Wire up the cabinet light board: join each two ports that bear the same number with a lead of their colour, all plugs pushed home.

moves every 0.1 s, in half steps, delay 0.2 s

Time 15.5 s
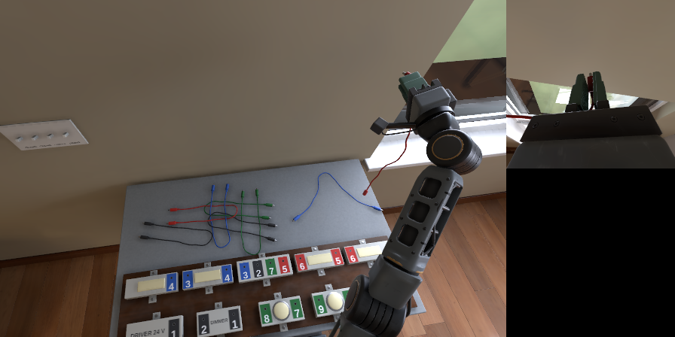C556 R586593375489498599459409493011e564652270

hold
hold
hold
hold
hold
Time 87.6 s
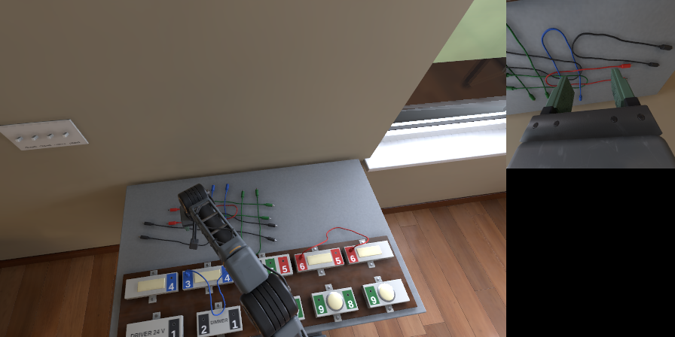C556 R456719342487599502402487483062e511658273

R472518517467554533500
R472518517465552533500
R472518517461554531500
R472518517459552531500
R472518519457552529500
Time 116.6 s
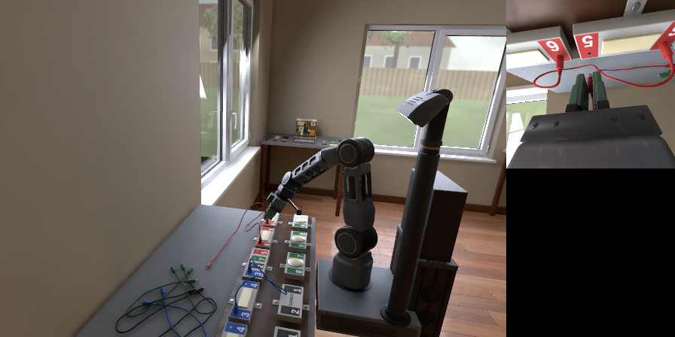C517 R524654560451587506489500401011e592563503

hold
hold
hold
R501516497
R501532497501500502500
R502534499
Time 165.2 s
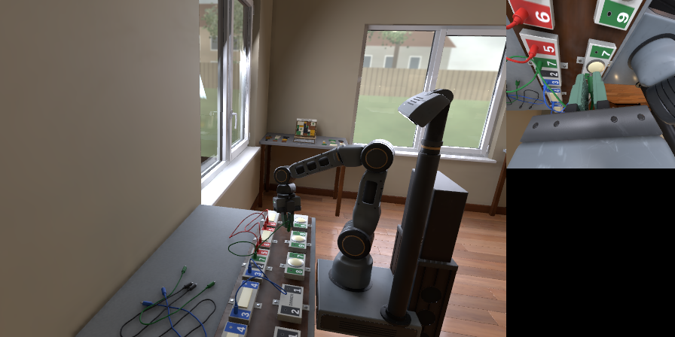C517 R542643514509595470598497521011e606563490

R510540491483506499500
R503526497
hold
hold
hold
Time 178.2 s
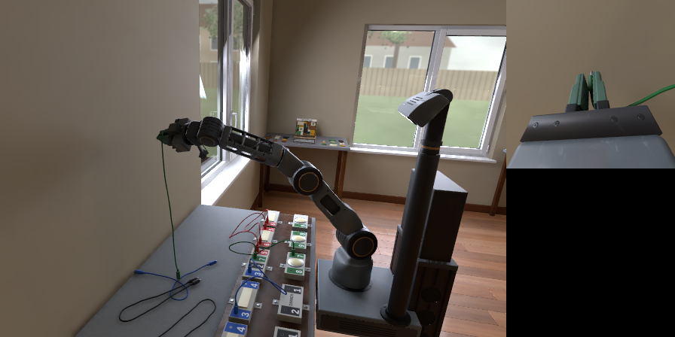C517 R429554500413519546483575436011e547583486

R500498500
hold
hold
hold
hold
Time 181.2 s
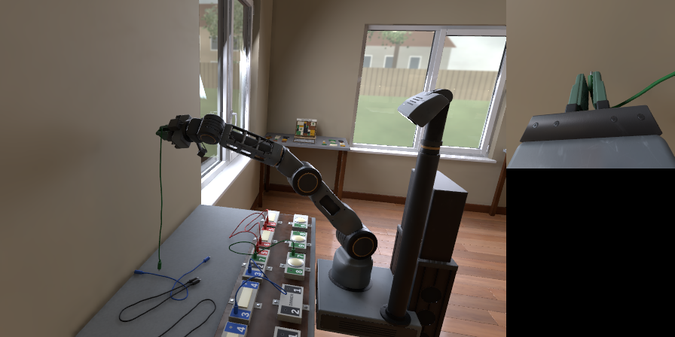C517 R429551500412516545479572434011e547583487

hold
hold
hold
hold
hold
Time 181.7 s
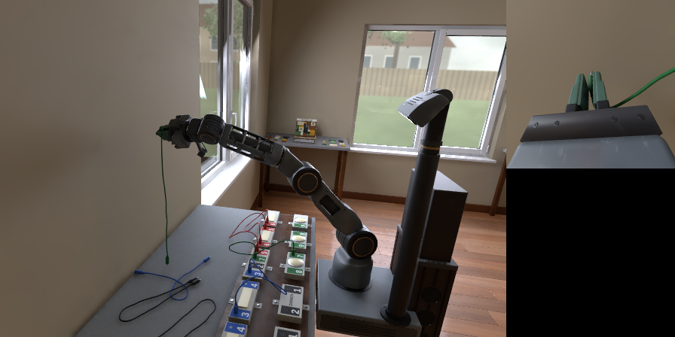C517 R429551500412516545479572434011e547583487

hold
hold
hold
hold
hold
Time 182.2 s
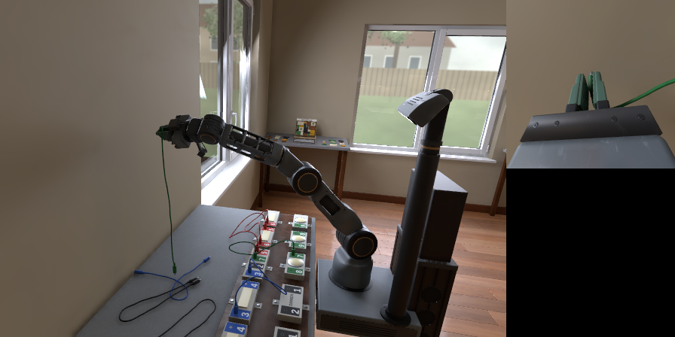C517 R429551500412516545479572434011e547583487

hold
hold
hold
hold
hold
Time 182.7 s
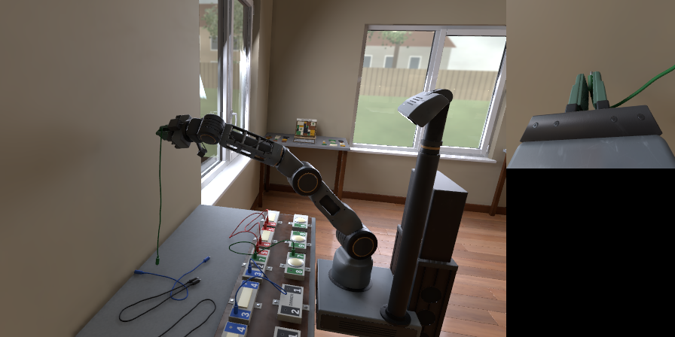C517 R429551500412516545479572434011e547583487

hold
hold
hold
hold
hold
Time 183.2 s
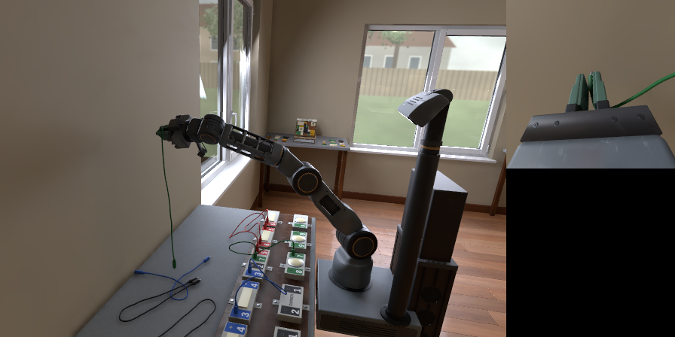C517 R429551500412516545479572434011e547583487

hold
R506500513501500496500
R516500529500502494500
R530500553499504490500
R543502572499506485500
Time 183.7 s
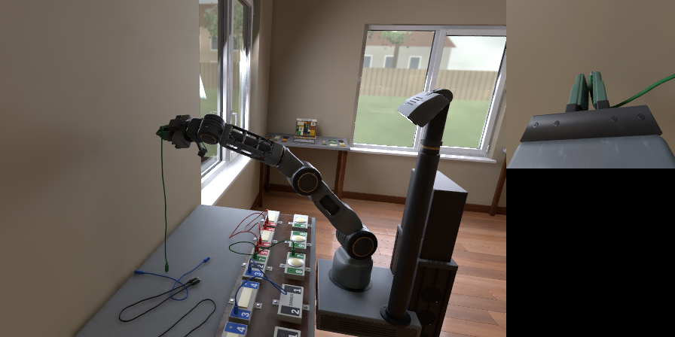C517 R429551501413517545480573434011e547583487

R554508587499508484500
R559514594496510482500
R559526596496510480500
R559538594495510478500
R558544593495510478500
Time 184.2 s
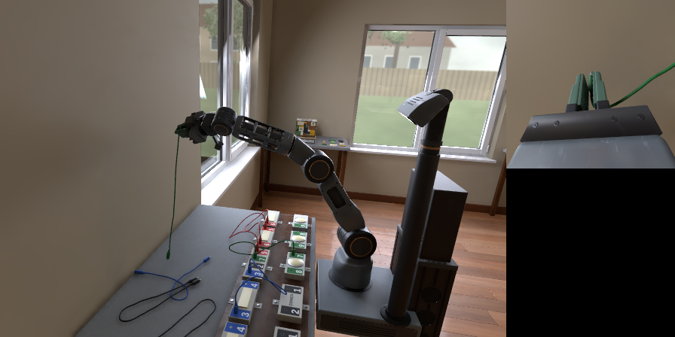C517 R441553521418529550486574434011e559574494

R557542591494510481500
R559532594493512485500
R559522594494512489500
R556524593494510489500
R552534588492510488500
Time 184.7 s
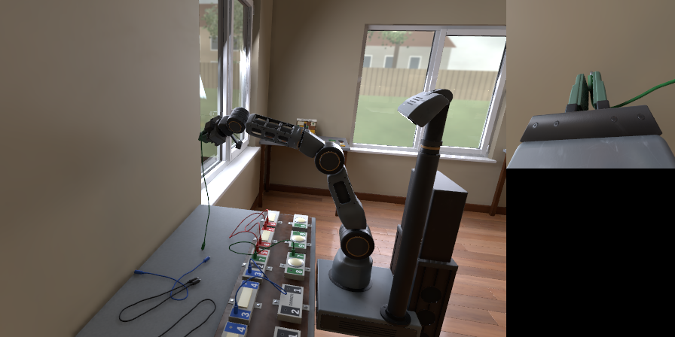C517 R457564547430545555492572431011e570568500

R549558579489508485500
R547580567486504482500
R554592554482500478500
R564596542480500477500
R581594528477500480500
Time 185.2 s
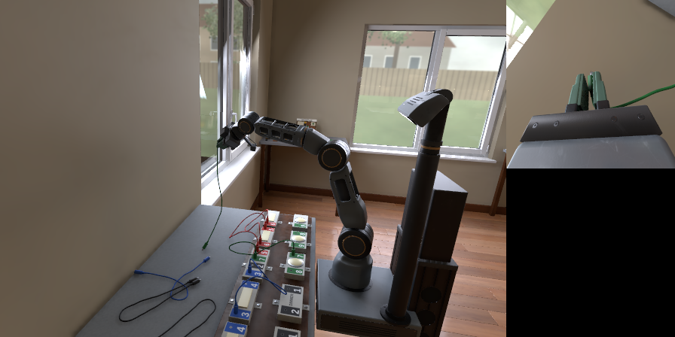C517 R472577569441559555497566425011e575567505

R590590519475500483500
R595586515476502485500
R597586512477504487500
R600584509475506489500
R603578506476506491500
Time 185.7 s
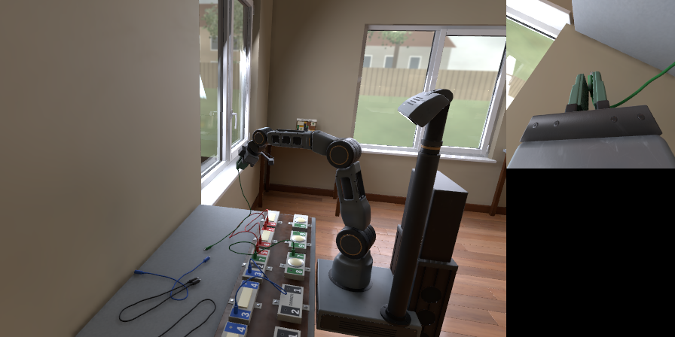C517 R494603577452578540507549413011e584565505

R605568499477508495500
R611560493477512499500
R614552488480514502500
R615552485480516504500
R615554485481520506500
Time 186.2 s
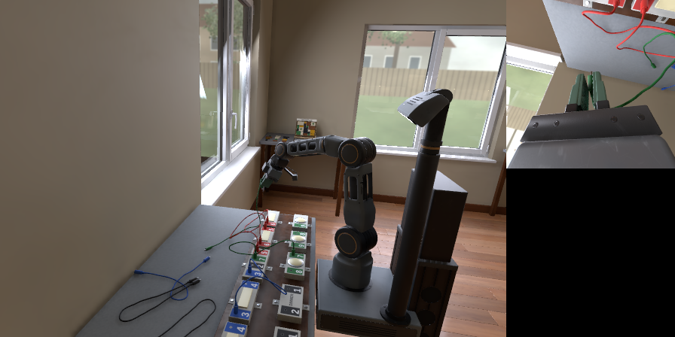C517 R522623578459588524502528404011e594563500

R611558486482524508500
R601566486480524509500
R586570486481522506500
R563566492485518505500
R540558495489514504500
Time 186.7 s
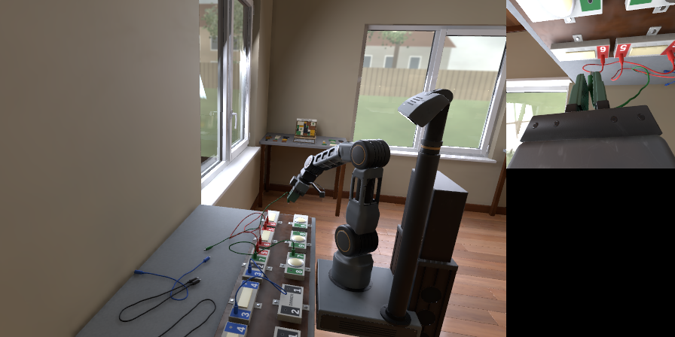C517 R553640574456588516482509402011e600562492

R520542498
R506524498
R499512498
hold
hold
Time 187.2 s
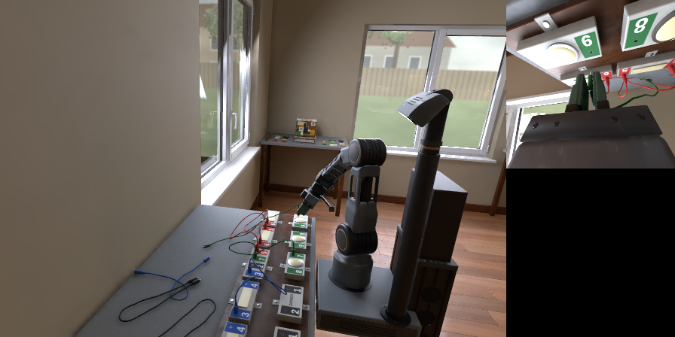C517 R563653572454588513472500404011e599562497

hold
R499516498
R499532496
R499534496
R501528496
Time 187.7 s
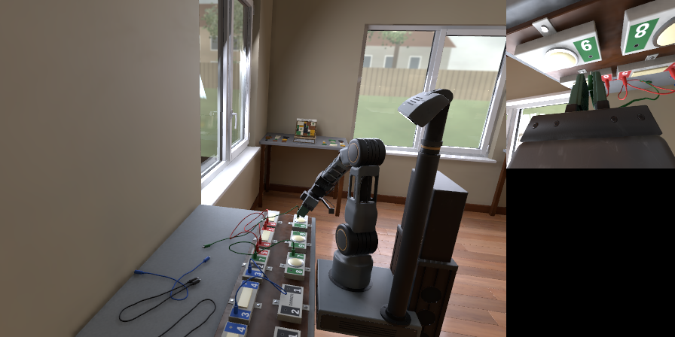C517 R563656572454588513473500404011e599562498

R501522497
R500518500
R500516500
R500516500
hold
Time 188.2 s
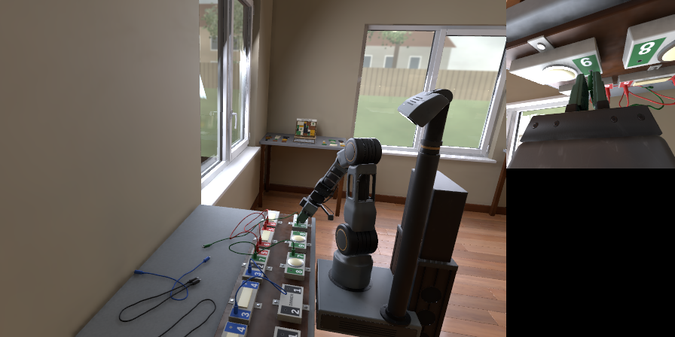C517 R562663571454588513472500404011e598563502

hold
hold
R500510500499490498500
R501514502499478498500
R501516502497472499500
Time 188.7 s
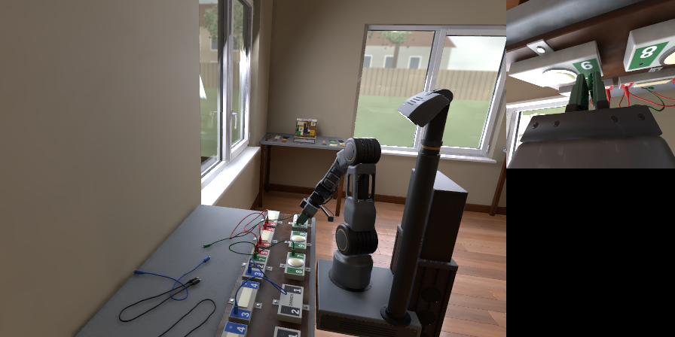C517 R562664571454588513473501404011e597563504

R501518502499476498500
R500516500499496498500
R499516498499516498500
R499516498499526496500
R501516497499526496500
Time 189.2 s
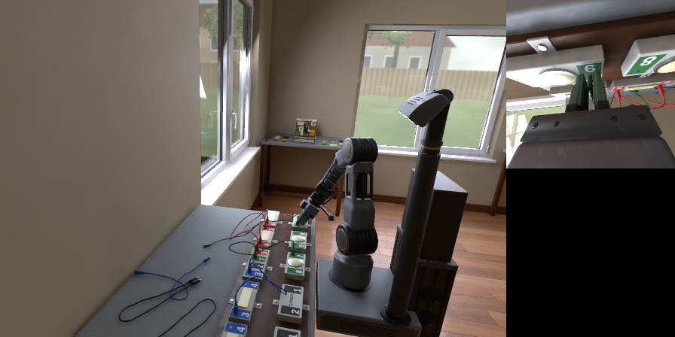C517 R562665572451587507487500401011e597564509

R501516497499518496500
hold
hold
hold
hold
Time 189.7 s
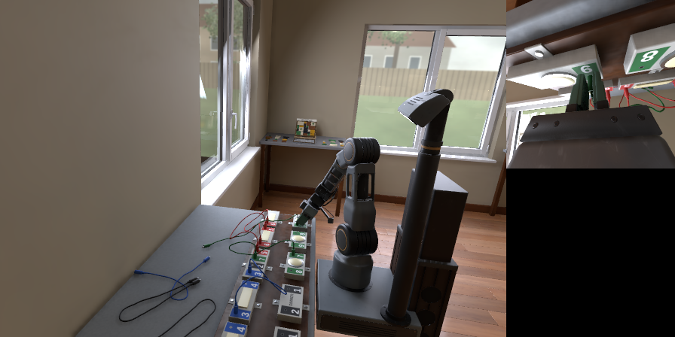C517 R562665571452587514472500404011e597563505

R500508500498500494510
R500500500
hold
R501498502
R503492501
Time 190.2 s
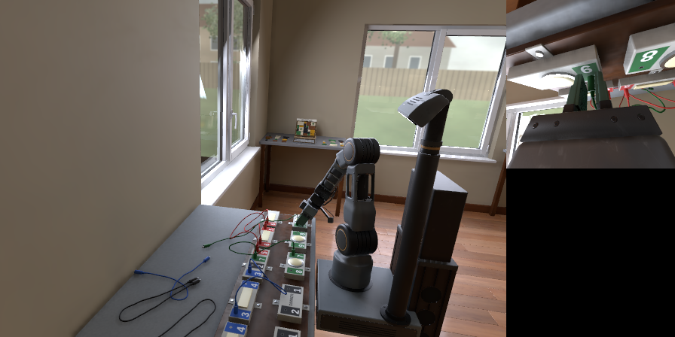C517 R562665571454588513472500404020e597563505

R504484499
R508472497
R506460498501502502500
R494448502497508505500
R477440506491516511540
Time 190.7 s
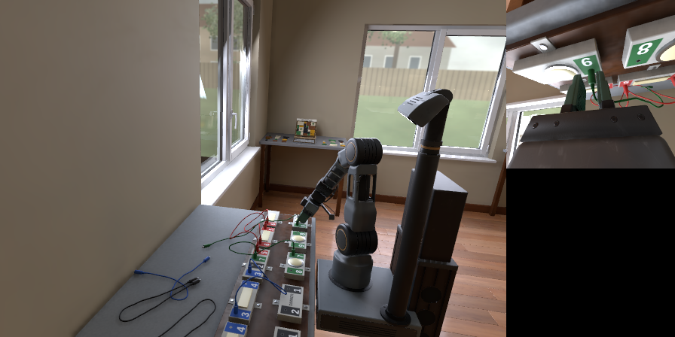C517 R564660571454588513472500404021e598563502

R446436509483528520540
R416434509477538526540
R394438505468540530540
R384444498458540533500
R379454491449538531500
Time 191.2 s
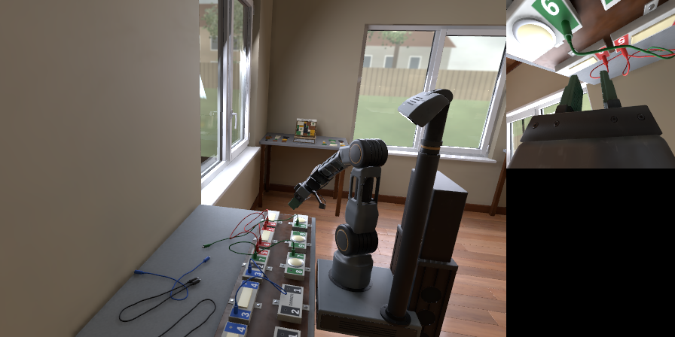C517 R550643573444581514451480415036e599562495

R379462485444536527500
R379472479442534521500
R382482474439530518500
R386492468435528515500
R391502464434528509500
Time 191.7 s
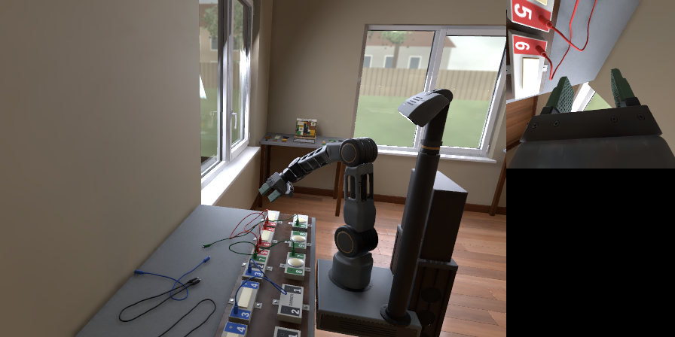C517 R517632569428569498438434457062e594563503

R398512460434526505500
R404520458433524501500
R411528454433522495500
R417536452434522490500
R427546450433522488500
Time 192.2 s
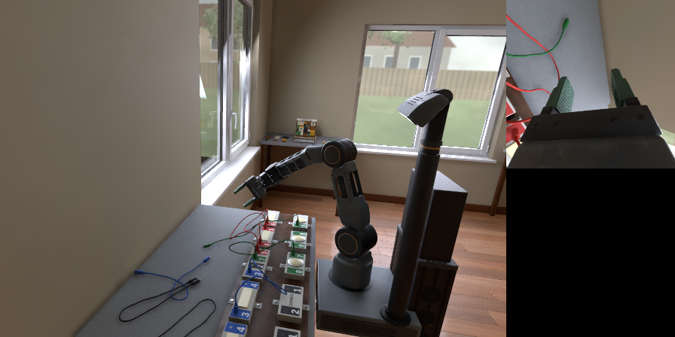C517 R489634558422558477438424520062e581567514

R439552449434522484500
R451558449436522479500
R464562449437522476500
R477560455444522476500
R488554464453518478500
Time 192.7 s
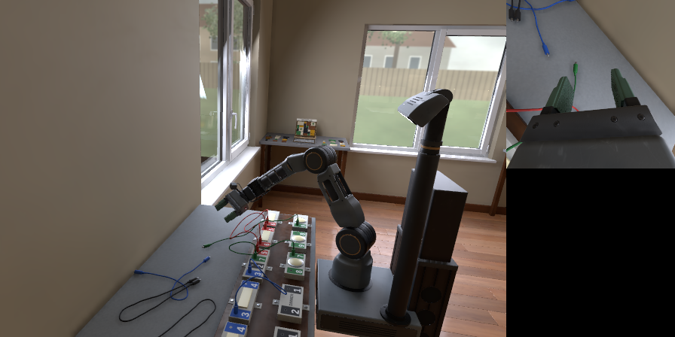C517 R472648544424550459439463570062e566575520

R496540474465514482500
R499524484477508489500
R502510493
hold
R500500500500500500500
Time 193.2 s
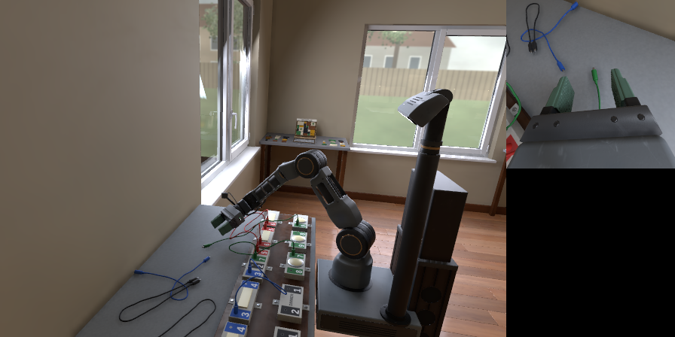C517 R469658536426547452446500584062e559581523

hold
R498502501500500500460
R493508498
R485516494500498500500
R473530488500494500500
R465540484500492500500
R470540485
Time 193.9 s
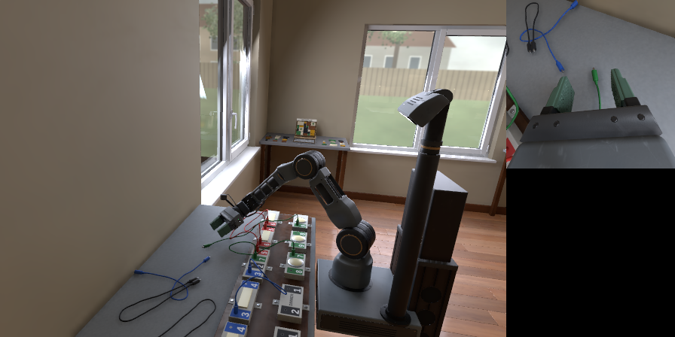C517 R467660536426547452445500584058e557582523

R479534488500498500500
R487528492
R492522494
R494516496
R497512499
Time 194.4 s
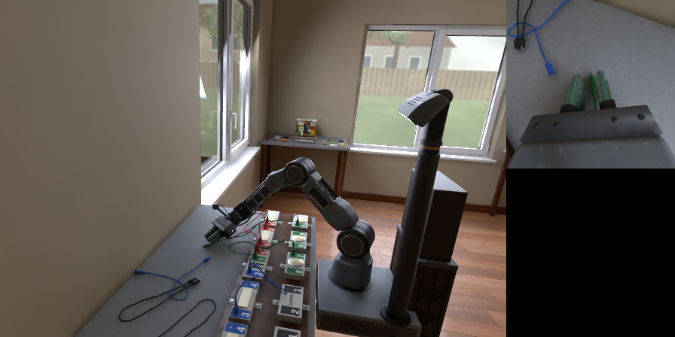C517 R460670532428547448442500581022e549590525

hold
R500502500
R500502500502500499478
hold
hold
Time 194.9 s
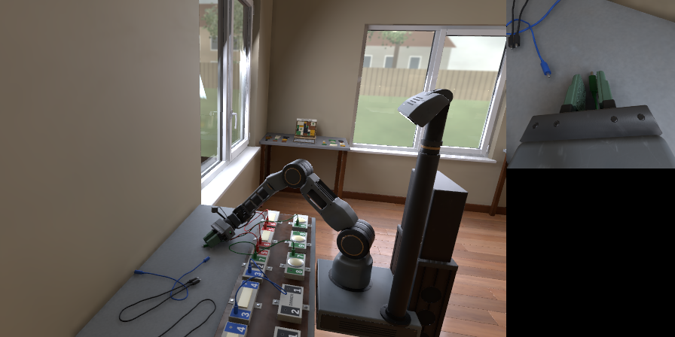C517 R460673532428547448442500581022e548591525

hold
hold
hold
hold
hold
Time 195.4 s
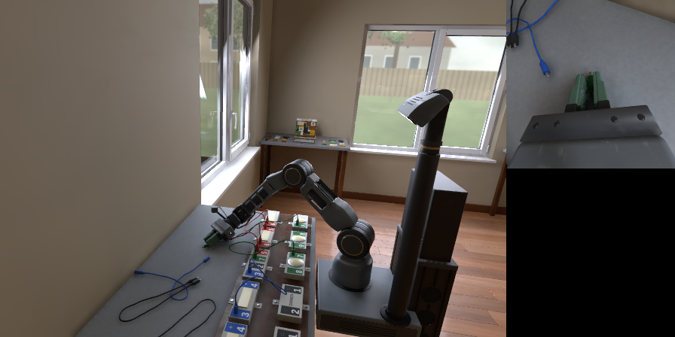C517 R459673532428547449442500581012e548591525

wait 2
R500494500
R502486499
R503470503
R507454508501498497500
R521436520504496494500
R537424534509494489500
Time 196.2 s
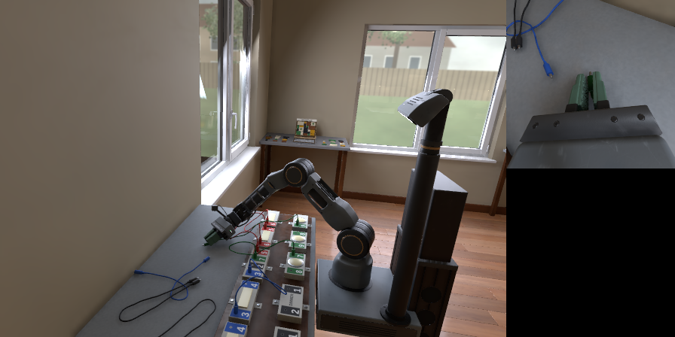C517 R460669532428547449442500581011e549589524

R556422549513496483500
R571426561516498478500
R583430567518502473500
R592438569521508468500
R600444560522512465500
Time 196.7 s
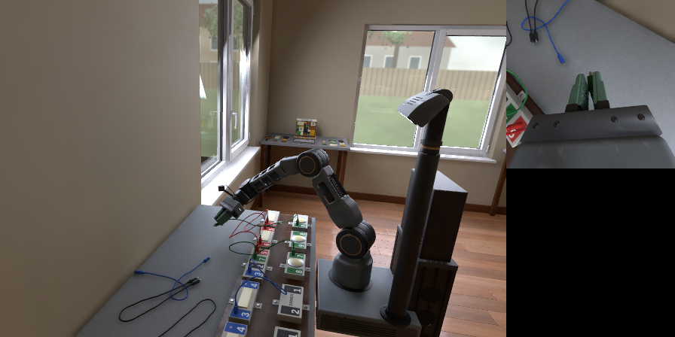C517 R472650542437561452439500580011e562578522

R607450551523514461500
R614460532524514458500
R618468512524514456500
R620480481522512453500
R618492457524508450500
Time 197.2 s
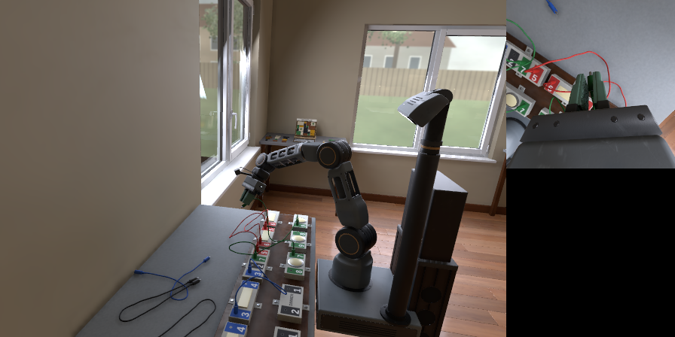C517 R500636557457587474449501586011e579568514

R609506435525500449500
R602518420527494449500
R592530415529486448500
R582538416532476450500
R567548427531470452500
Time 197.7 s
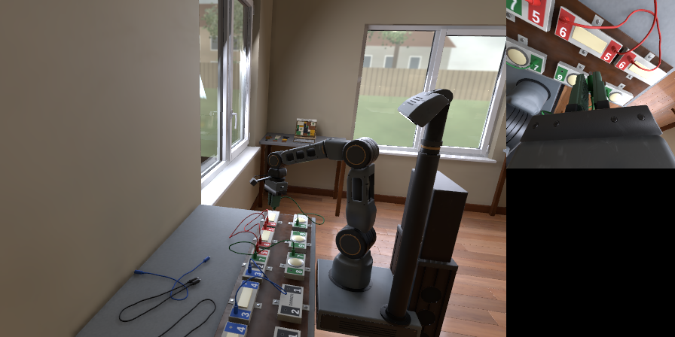C517 R531635545499600499454501589011e596562496

R553554443530470456500
R536554461523474467500
R523550475515482480500
R511538490506492492500
R503524497501498497500
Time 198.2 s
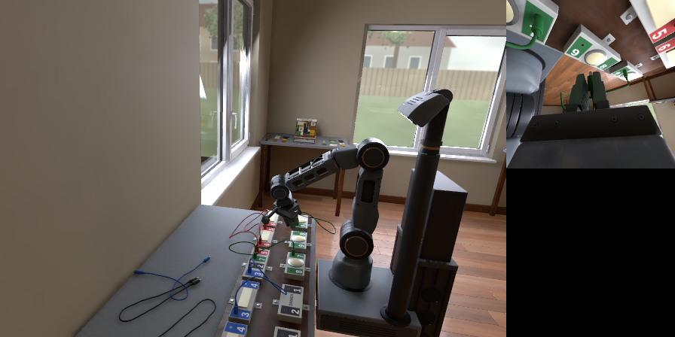C517 R548648527534589531434499575011e602562493

hold
hold
R500500500
hold
R500504500
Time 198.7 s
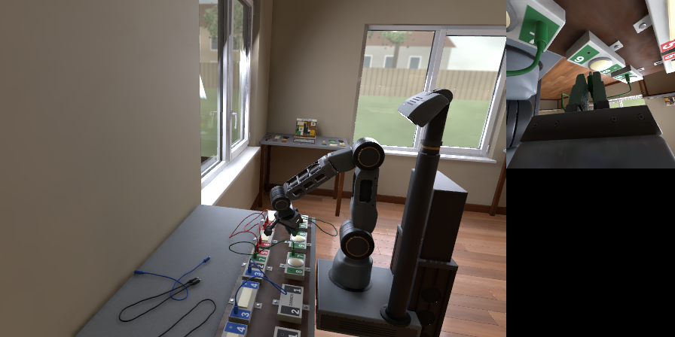C517 R549653526537586535431500573011e598562493

R499518498
R497532499498500501500
R498534501
R500528500
R500522500
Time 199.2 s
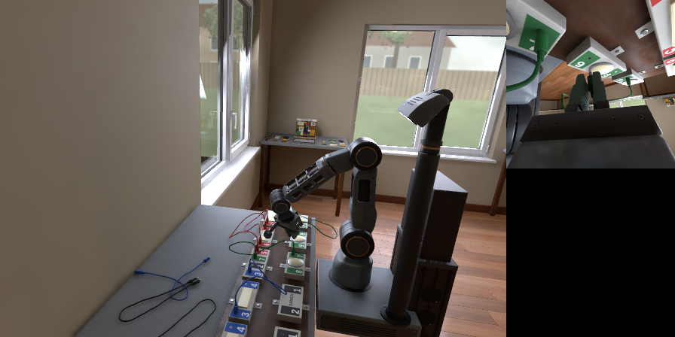C517 R549657526537587534431500573011e595562494

R500518500
R500518500
R500516500
R500510500
hold
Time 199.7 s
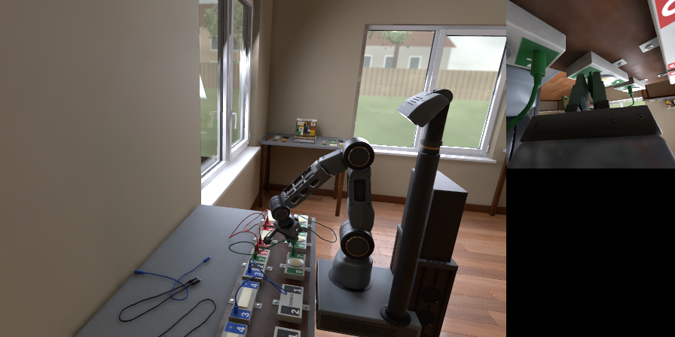C517 R549664526537587534431500573011e591563495

hold
R499508498498488501500
R501512497498476501500
R501512497499472503500
R502512499497476503500
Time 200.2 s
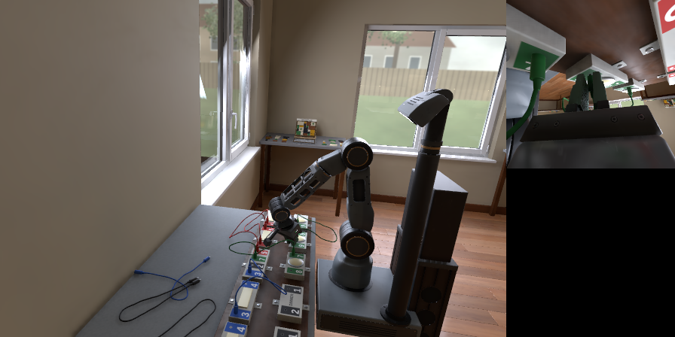C517 R549665526536586536429500570011e590563495

R500512500496496501500
R498512501498516501500
R498514501498526501500
R498514501498526501500
R498514501496518501500
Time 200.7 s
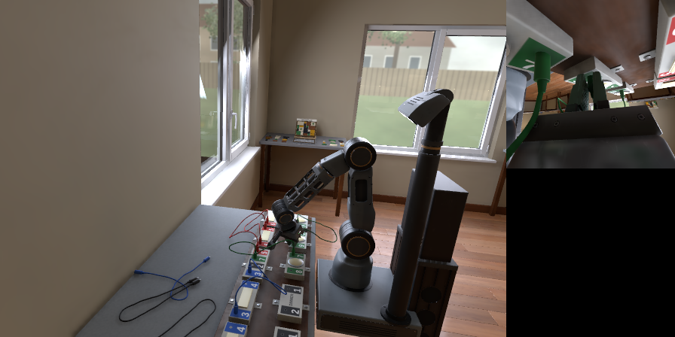C517 R549666526533586539424500565011e590563495

hold
R500514500497502503500
hold
R500514500497500503510
R500508500
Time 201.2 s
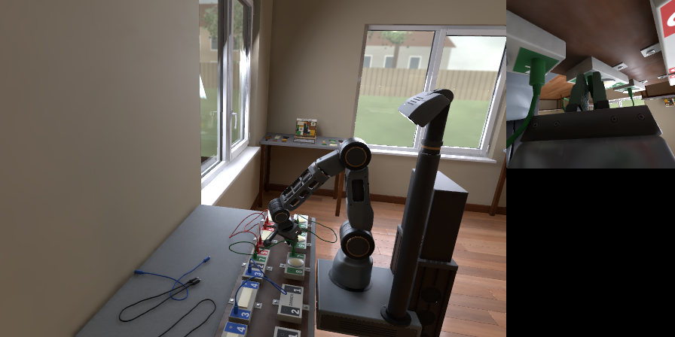C517 R549666526537586536431500572011e588563496

R500500500
hold
R500498500
R497492499
R495486497
R494474494
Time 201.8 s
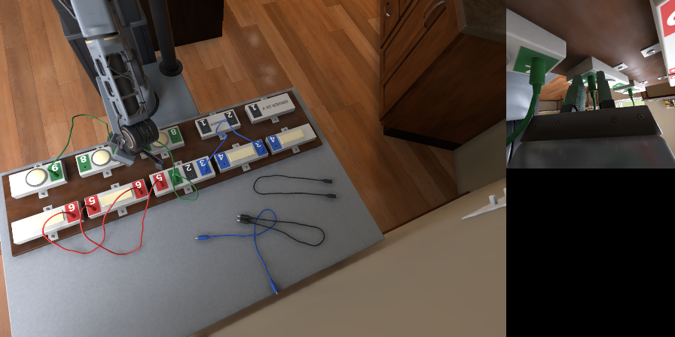C565 R421705347451587510480500402021e423603398

R511462497500498500500
R514452494502490501500
R518446489506480500540
R522446482513464500500
R526448476516448503500
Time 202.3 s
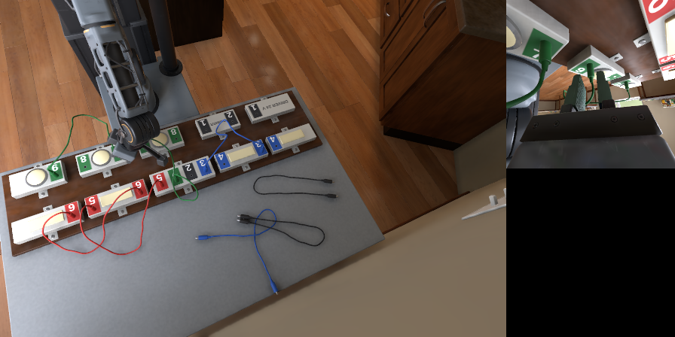C565 R424697346451587508484500401021e421602403

R529450471520440504500
R534454469524438505500
R538462463526436510500
R541468462528436512500
R544472459531438514500
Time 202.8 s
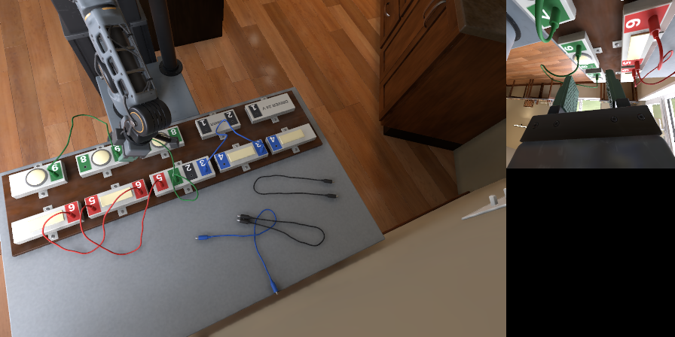C565 R431682340447585498531517406051e420602406

R546474459533440514500
R548478458535442517500
R548484458537444517500
R551490455538444520500
R551492455540446520500
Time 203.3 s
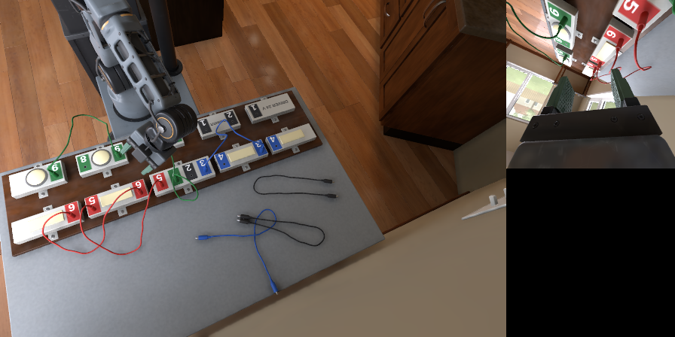C565 R444674329440579490571547447061e427604397

R551496455542448521500
R551502455542450521500
R551508455544450521500
R551512455545452524500
R551518455545454524500
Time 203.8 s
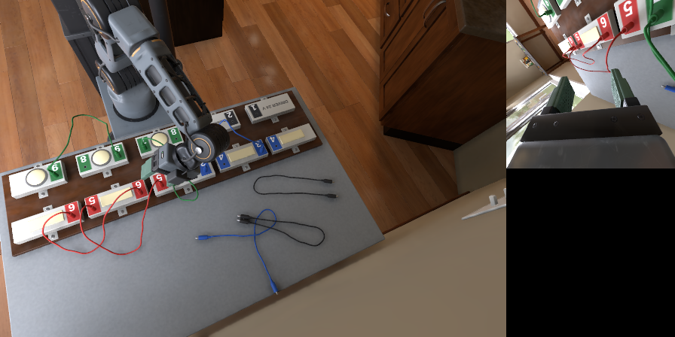C565 R458673316431571486571570508061e440609383

R553522455548454523500
R553526455549456523500
R551532455551458524500
R551538457553460524500
R548544458553460524500
